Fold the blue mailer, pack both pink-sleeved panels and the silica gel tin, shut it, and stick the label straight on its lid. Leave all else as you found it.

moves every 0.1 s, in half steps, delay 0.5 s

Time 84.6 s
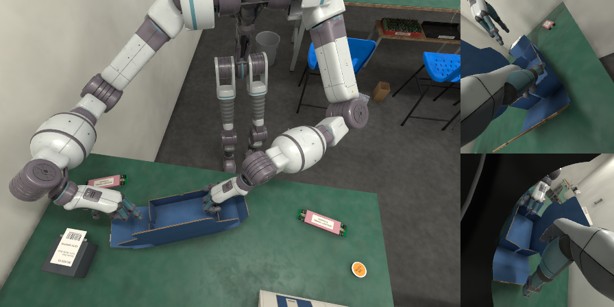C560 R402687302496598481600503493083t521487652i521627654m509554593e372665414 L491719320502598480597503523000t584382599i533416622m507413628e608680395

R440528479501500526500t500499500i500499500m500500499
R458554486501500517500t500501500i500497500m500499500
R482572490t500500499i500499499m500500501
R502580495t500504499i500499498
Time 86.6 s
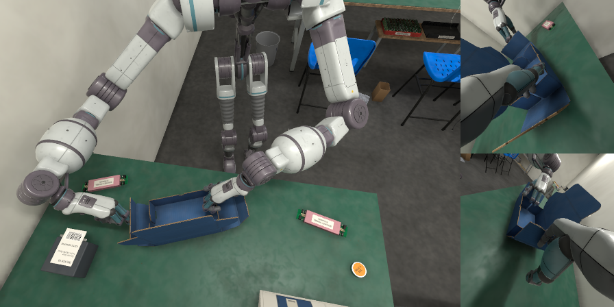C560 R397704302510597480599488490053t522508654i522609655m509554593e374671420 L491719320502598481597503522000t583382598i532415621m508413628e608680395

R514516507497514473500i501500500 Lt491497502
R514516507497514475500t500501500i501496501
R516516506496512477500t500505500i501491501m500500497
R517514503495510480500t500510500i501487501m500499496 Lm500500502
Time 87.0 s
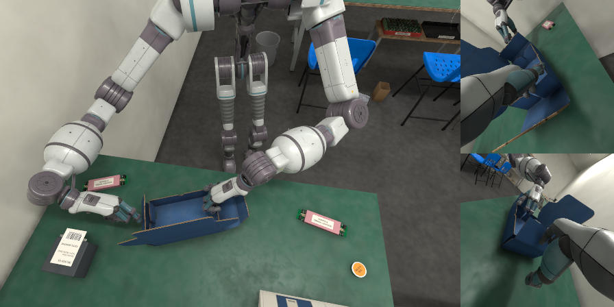C560 R404705304529593477594468488060t522505654i521616654m509554593e379679423 L491719320502598480597503522000t583382598i532416621m507413628e608680395

R517514503495508480500t500498500i501499500m500500501
R520516504496506482500t499497500i500502500m500500502 Lt491498502
R529518500496496482500t500495500i500506500 Lm500499502
R535514495495486485500t500502500i500498500
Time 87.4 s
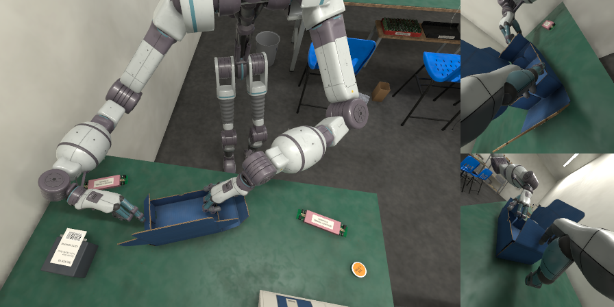C560 R407707306542586472586452481059t522505654i521614654m509554593e383685428 L491719320502598480597503522000t583382599i532416621m507413628e608680395

R534512489499476492500
R531508486500470500500t500505500i500494500 Lm500498502
R528504485501470506500t500503500
R526504488502472510500t500505500i500494500
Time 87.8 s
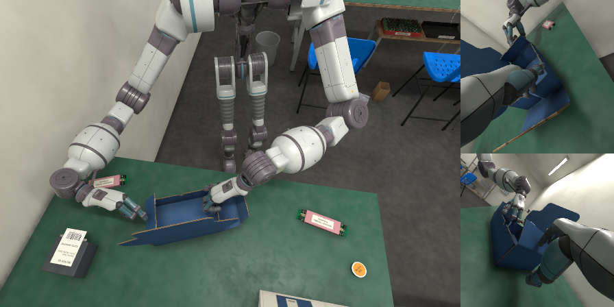C560 R413709307554577467576438480056t521506654i521610655m509554593e391693432 L491719320502598480597503523000t583382598i532416621m507413628e608680395

R522502490502474514500t500507500
R521504493501478517500t500510500i501494500
R517504494499484518500t500509500i501495500
R512508492499490513500t500509500i501493500
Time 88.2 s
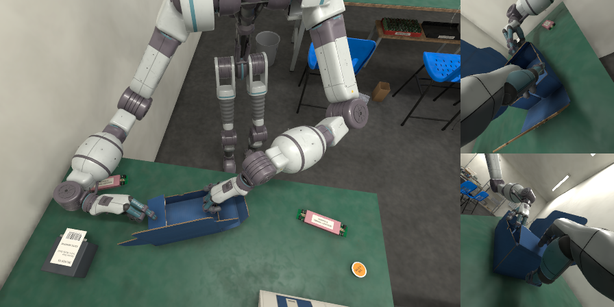C560 R420710306562575475576435494050t522509654i521606655m509554593e393692424 L491719320502598480597503523000t584382598i532416621m507413628e608680395

R501518488t500508499i501491500
R494526487t500509499i501494500 Lt491497502
R491528491t500502499 Lm499499501
R493528494i500497499m500500498
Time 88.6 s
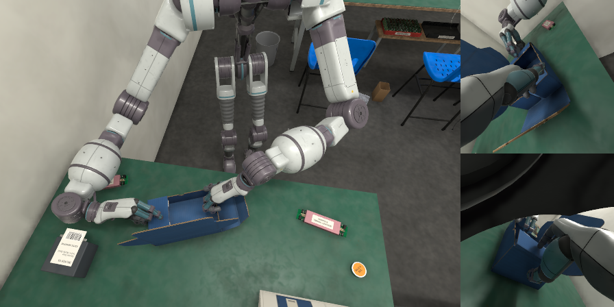C560 R424711305557581486582444508039t522518654i521600655m509554593e393687414 L491719320502598480597503523000t584382598i532416621m507413628e608680395

R496528495m500500497 Lt490497502
R500528496501500502500m500500497
R500526496501500506500t500503500i500494500m500500498
R503528497499500513500
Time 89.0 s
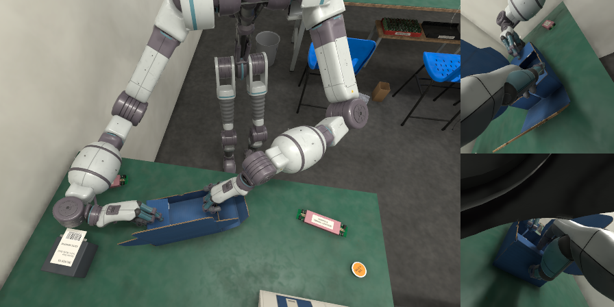C560 R424714304554583487584447511027t521527653i522595655m509554593e393686411 L491719320502598480597503523000t584382598i532415621m507413628e608680395

R508528499499500522500 Lt491497502
R511528500499500531500t500503500i501494500 Lm501499501
R511528500499500536500t500503500i501494500m500499502
R508530499499500536500t500503500
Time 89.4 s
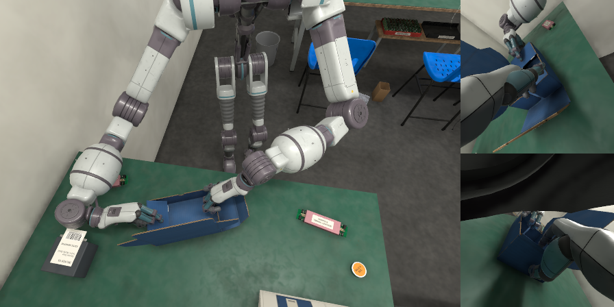C560 R424717304554583487584447511028t522526653i522594654m509555588e394686410 L491719320502598480597503523000t584382599i533415622m506412628e608680395

R506534499498500534500t500504499i501495499 Li501499503
R504536498497500532500i501495499 Lm500500501
R499540498498500529500t500503500
R499542498498500525500 Lt492498502
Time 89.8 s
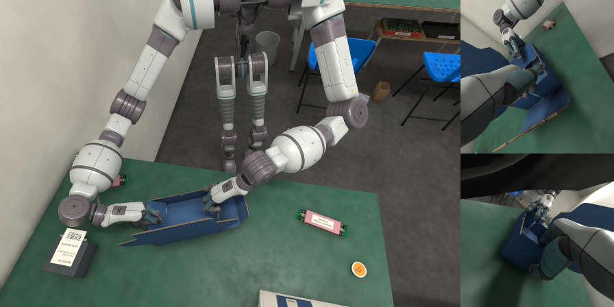C560 R424718303538591485592464512022t522530653i522589654m509555584e391685412 L491719320502598480597503523000t584382599i532415621m507412628e607680395

R499542498501500517500 Lm500500501
R497536499502500510500t500502500i500497500m500500509
R496524500502500505500i500497500
R494514501
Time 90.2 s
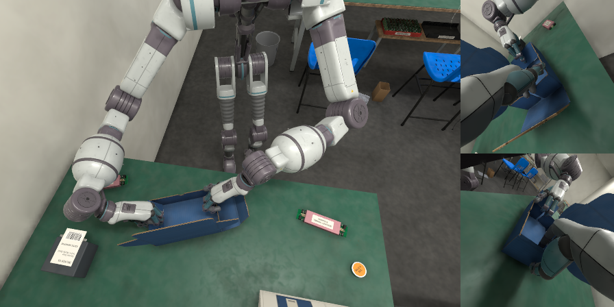C560 R423719303514597481598488513016t522534652i523585654m509555580e387682414 L491719320502598480597503523000t584382599i532415621m507412629e607680395

R496504500t500502500i501496500
R497500499 Lt491497501i500499503
Rt500502500i501494499
Rt500502500
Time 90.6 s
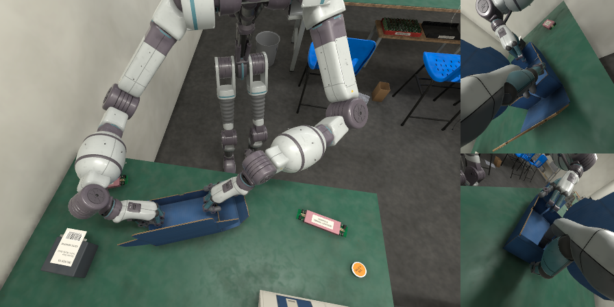C560 R423719303502598480599500513013t522536652i523584654m509554580e385680414 L491719320502598481597503524000t584383599i533416621m507413629e607680395

Ri500493499 Li500498503
R497506497
Rt500501500 Lm499500500
hold
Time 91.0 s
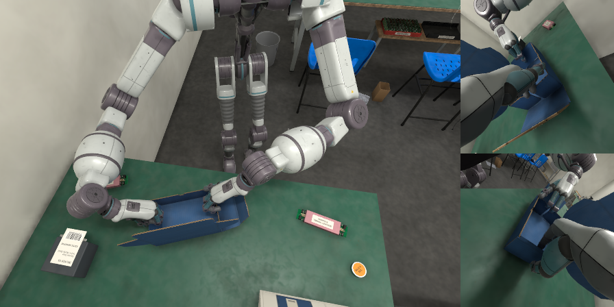C560 R422718304502598481599500513012t522537652i523585655m509554586e384680414 L491719320502598481597503523000t584383599i533416621m507413629e608680395

hold
Lm500499501
hold
hold
hold
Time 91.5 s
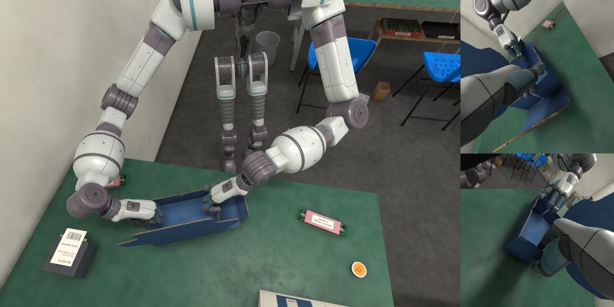C560 R422718304502598480599500513009t522539652i523584655m509554587e384680414 L491719320502598480597503522000t584382599i532415622m507413628e608680395

Li501499502
hold
hold
hold
Lm501499501
hold
hold
hold
hold
Li501498502m499499502
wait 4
Lt490497502
Li500499502m500500501
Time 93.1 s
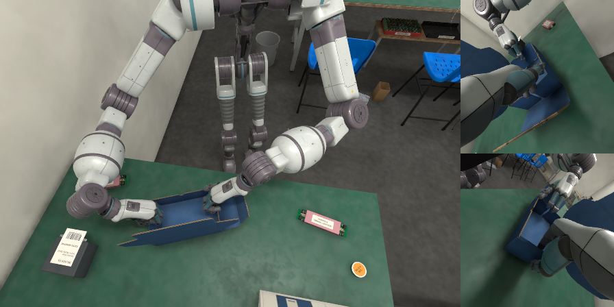C560 R422718304503598481599500513009t523540652i523584655m509554587e384680414 L491719320502598480597503523000t584383598i533416621m507412628e608680395

hold
hold
Li501500502
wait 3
Lt489496502m500499502
hold
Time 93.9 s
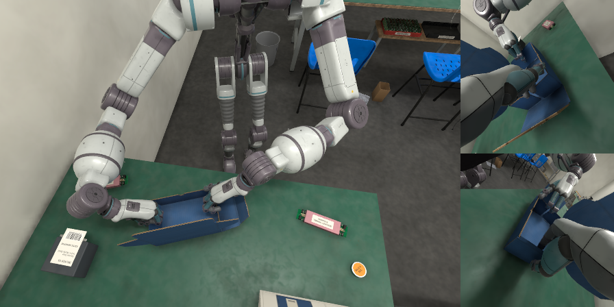C560 R422718304502598481599500513009t523540652i523584655m509554587e384680414 L491719320502598480597503523000t584383598i532415621m507413628e608680395

hold
hold
Li500498502
hold
Lt490497502m500498501
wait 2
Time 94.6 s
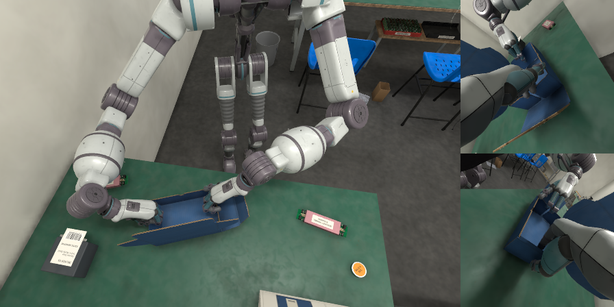C560 R422718304503598481599500513009t523540652i523584655m509554587e384680414 L491719320502598480597503523000t584382598i533416621m507413628e608680395

Lt490498502
hold
hold
Li501499502m500500501
hold
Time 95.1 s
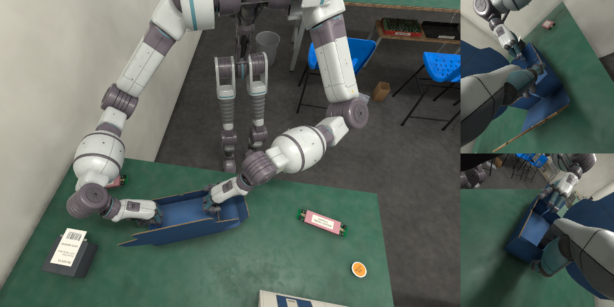C560 R422718304502598481599500513009t523540652i523583655m509554587e384680414 L491719320502598480597503523000t584382598i532415621m507412628e608680395

hold
hold
hold
Lm500500502
Lt489496502
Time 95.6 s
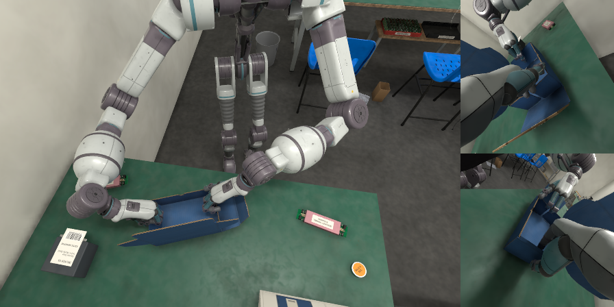C560 R422718304503598481599500513009t523540652i523584655m509554587e384680414 L491719320502598481597503523000t584383598i532415621m507412628e608680395

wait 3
Lt489497502
hold
hold
Li501500503
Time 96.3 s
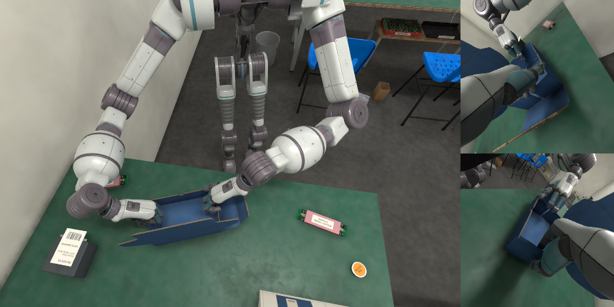C560 R422718304503598481599500513009t523540652i523583655m509554587e384680414 L491719320502598480597503523000t584382598i532415621m507413628e608680395

Lm500498501
Lt488496502
hold
Li501498503
hold
Lm499499501
hold
Li501497502m499500501
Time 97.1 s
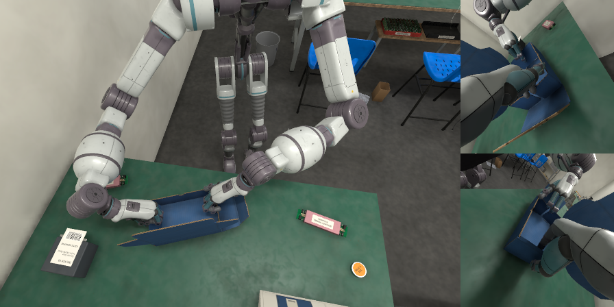C560 R422718304503598481599500513009t523540652i523584655m509554587e384680414 L491719320502598480597503523000t584383598i532417621m507413628e608680395

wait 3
Lm501499502
hold
Lt487496502i500499503
hold
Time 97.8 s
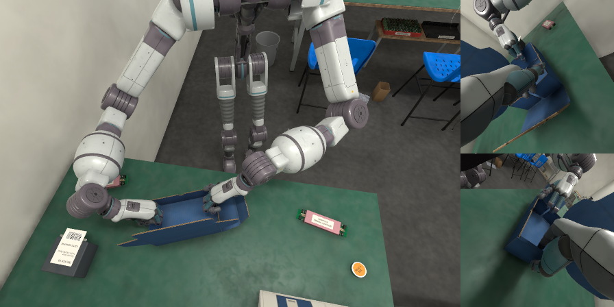C560 R422718304503598481599500513009t523540652i523583655m509554587e384680414 L491719320502598480597503523000t584382598i533415621m506413628e608680395

Lm500499501
hold
Li501499502
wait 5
Lm499500501
hold
hold
Lm500499501
hold
hold
hold
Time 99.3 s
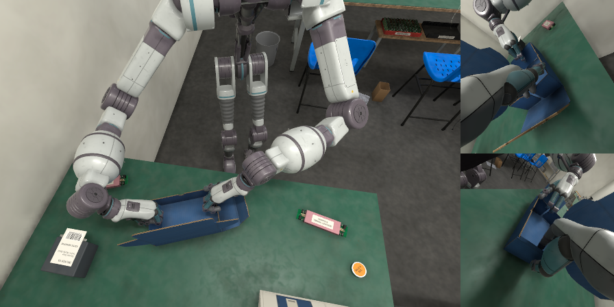C560 R422718304503598481599500513009t523540652i523583655m509554587e384680414 L491719320502598480597503522000t584382599i532415621m507413628e608680395

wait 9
Lm501499501
hold
hold
Lm500499501
Li501499502
hold
R498510496t499500500m500500502
R498516496t499497500i501496499m500500503 Lm499499501
R497526497t499495501i500498500
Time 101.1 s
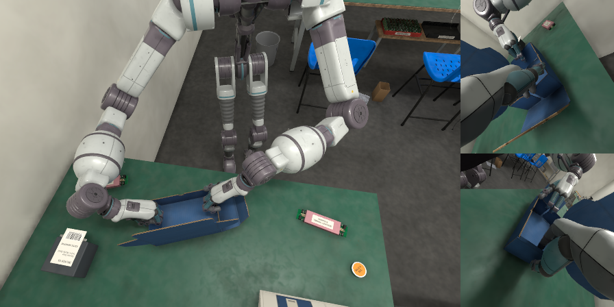C560 R422718304503598481599500513009t523540652i523583655m509554587e384680414 L491719320502598480597503522000t584382598i532415621m507412628e608680395

R497536497i500499500
R497546497
R495552498m499500507 Lt488497502m500500501
R493552499t500499500i500498500m499500510
Rm500500513
Ri500498500m500500515
Ri500497499m500500516 Li502499502
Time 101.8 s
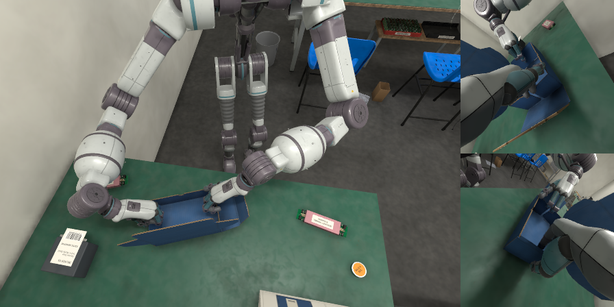C560 R423718303503598480599500513013t521536653i523583655m509554584e384680414 L491719320502598480597503523000t584382598i532416621m507412628e607680395

Rm500500518
Rm500501519 Lt487496502
R493538499m500502520
R493522499t500501500i500498499m499502522
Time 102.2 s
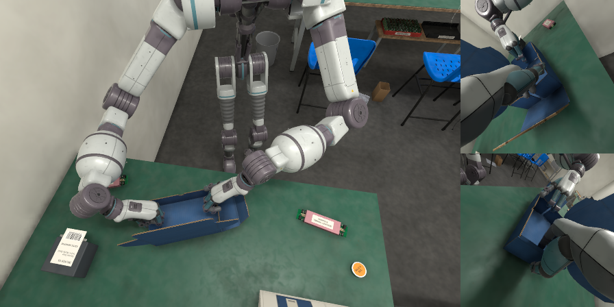C560 R423719303502598479599501513014t521534653i523583655m508555580e385680414 L491719320502598480597503524000t584383598i532416621m507413628e607680395

R493514499t500502500i500497500m500501512
R497508497t501508498i501492498m500502504 Lt486495502
R498510496t501515496i502484496m500501498
Rt502524492i504475491m500500497 Lt485495502
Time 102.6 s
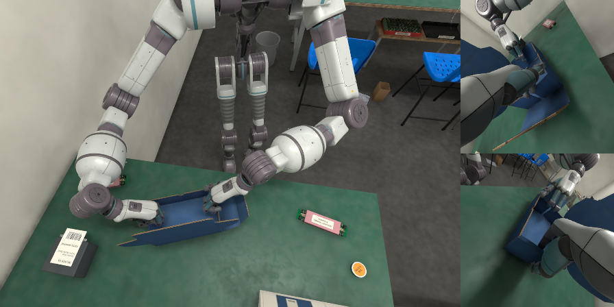C560 R423719303502598479599501513014t521534653i523583655m509554582e384680414 L491719320502598480597503524000t584383598i532416621m507413628e607680395

R498508496t503523491i505473490m500500496 Li501499502
Rt502520493i504475491m500500496
Rm500500496
Ri504476491m500500496 Lm500498502
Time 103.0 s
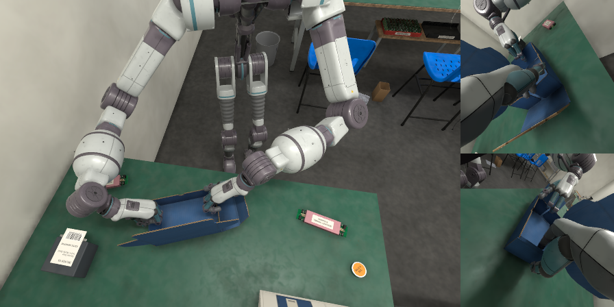C560 R422717304502598480599500513009t522539652i523581655m509554590e384680414 L491719320502598480597503523000t585383598i533416621m507413628e608680395

Rt502520492i505474490m500500496 Lt485495502i500499502
Rm500501497
hold
Lt485495502
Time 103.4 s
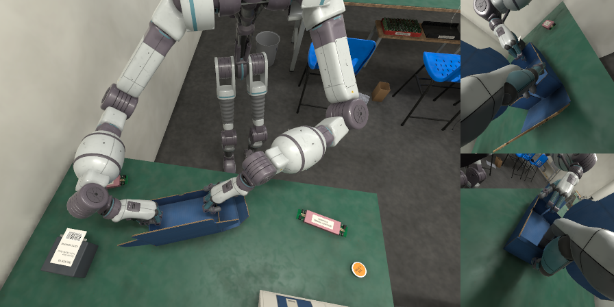C560 R422718303502598480599500513000t523547650i524576653m509554585e384680414 L491719320502598480597503523000t585383598i533416621m507413628e608680395

Ri502473489m500501499
hold
Li501498502
Rt503519493i505474490
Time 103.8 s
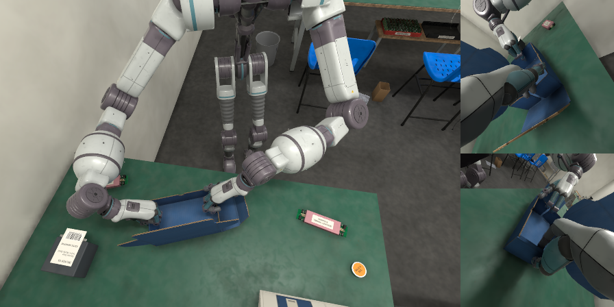C560 R422718303502598480599500513000t523548650i526576654m509554580e384679414 L491719320502598480597503522000t584382598i533416621m507412628e608680395

R499512498t502514495i504480493 Lm501500502
R499522498t502510497i503484495
R499530498t501507498i502486496
R499538498t501505499i501488497 Lt486496502
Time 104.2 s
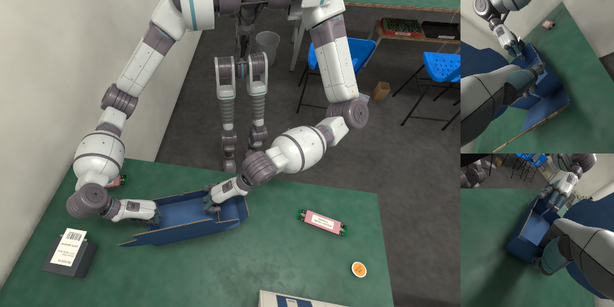C560 R422718303502598480599500513000t522548650i524576654m509556579e384679414 L491719320502598480597503522000t584382598i532416621m507412628e608680395

R497540499t500504499i501490498 Li501499502m499499501
R497542497i501492498
R497542497t501504499i501493498 Li501500502
Ri501494498
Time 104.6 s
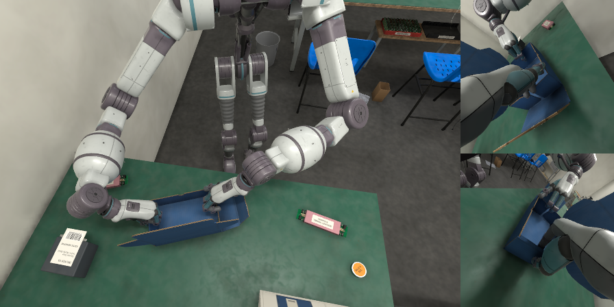C560 R422718303503598480599500513000t522547651i524576654m509556579e384679414 L491719320502598480597503522000t584382598i532415621m508413629e608680395

hold
Rt501504499i501496499m500500503
Rt500502500i500498500m500500502
R492540497t500500499i500500501m500500501
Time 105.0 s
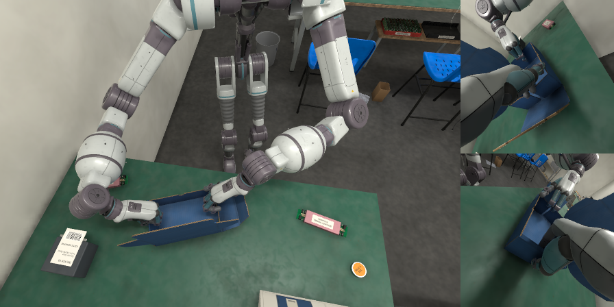C560 R423720303503598480599500513000t521544652i524574654m509557575e385680414 L491719320502598480597502523000t584382598i532415621m507413629e607680395

R492542497t500499500i500501500
R490542498
R490542498i500500499 Li501499502
Rt500498500i499501500m500499503
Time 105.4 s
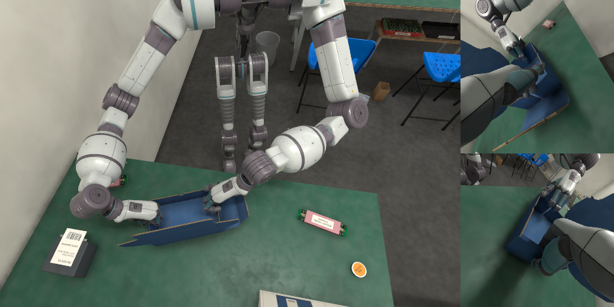C560 R423720303502598480599501513002t521543652i524574654m509557575e385680414 L491719320502598480597503523000t584382598i532416621m507413629e607680395

Rt500497500i499502500 Lm500499501
Rt501496500i500502500
Rt501498500i500501499m501500505
Rm501500506 Lt487497503
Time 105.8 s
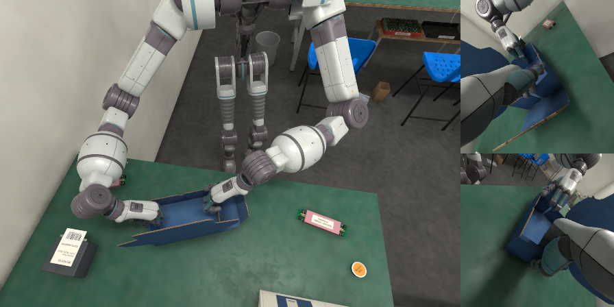C560 R424721303501598480599502513005t521541652i524576654m509556573e385680414 L491719320502598480597503523000t584382598i532416621m507413629e607680395

Rt500501500
Rm500500507 Li502499502
Ri500497500m500500508
R490528498
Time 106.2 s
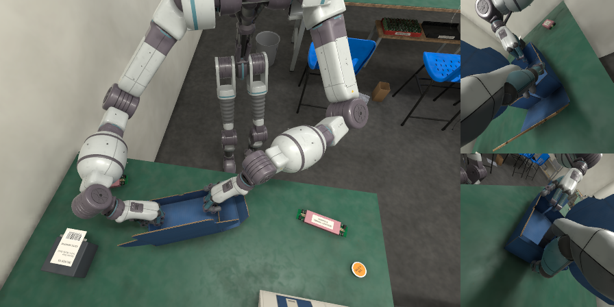C560 R424721303501598480599502513010t521538652i523580654m508556573e385680414 L491719320502598480597503523000t584382598i532416621m507413628e607680395

R490512498t499497501i499503501m500499514 Lm500499501
R493502499t500500501i500499500m500499519 Lt486496503
R495496498t500508498i501491498m500499513 Li501498502
R499500498t502517495i503482495m500500505
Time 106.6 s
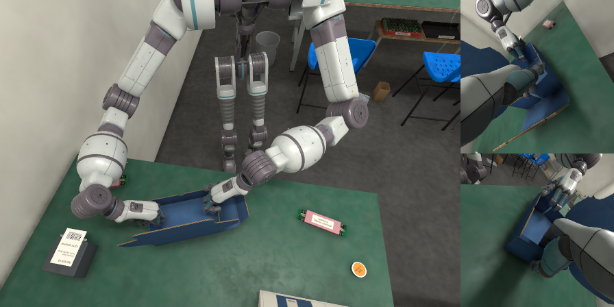C560 R423721303501598480599502513010t522538652i523581654m509556573e385680414 L491719320502598480597503523000t584382598i532416621m507413628e607680395

Rt503525491i505474491m500501497
R500508496t502520492i504477491m500500496 Lt485496502
Rt502519493i504478492m500500496
Ri503479492m500500496 Lt485495502
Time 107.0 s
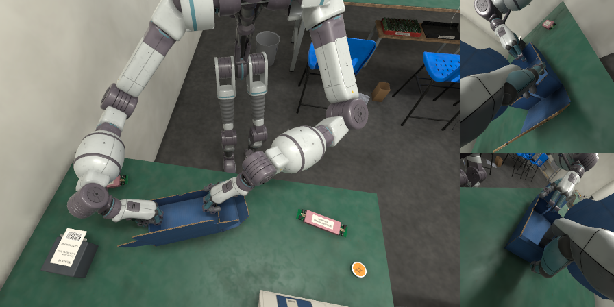C560 R422718304502598480599501513011t521537653i523583655m509554585e384680415 L491719320502598480597503523000t585383599i533416622m507413628e608680395

Rm500500496 Lt485495502
Rt502520493i503477491 Li500499502
Rm500501498 Lm499498502
Lt485495502
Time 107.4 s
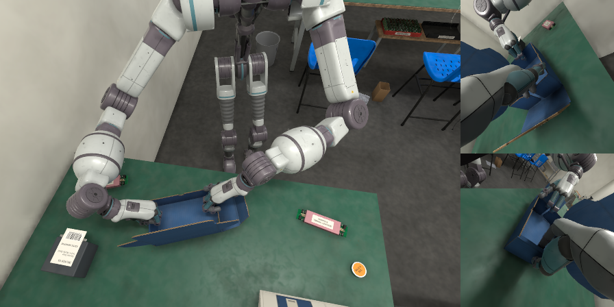C560 R422718303502598480599500513000t523549650i525574653m509554584e384679414 L491719320502598480597503522000t584383599i533415622m507413628e608680395

hold
Li501500502
hold
R501510497t502517494i503480493m500500499 Lm500499502
R501518497t501512496i502485495 Li501499501
